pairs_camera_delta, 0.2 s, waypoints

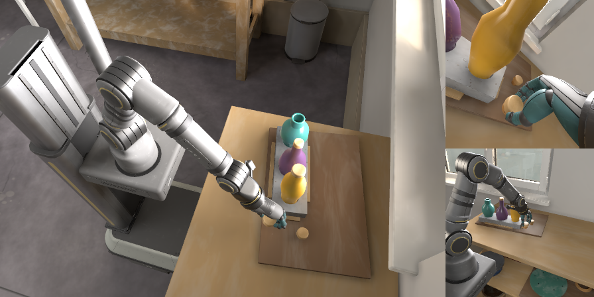R 131 194 880, 4 53 85, 88 38 -28, 32, tips 13 16 104, 17 61 105, 3 60 106. Base. Camera 925, -4 -53 -85

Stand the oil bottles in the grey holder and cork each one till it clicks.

position x=-22 y=-64 z=-7 rotation rx=+0.2 ry=-2.3 rz=-3.0 grip=-15 thumb thumb_x=+1 thumb_y=+17 thumb_z=-4 index index_x=+0 index_y=-10 index_z=-2 middle middle_x=+0 middle_y=-6 middle_z=-2 | base forward=+0 left=+0 turn_left=+0.0
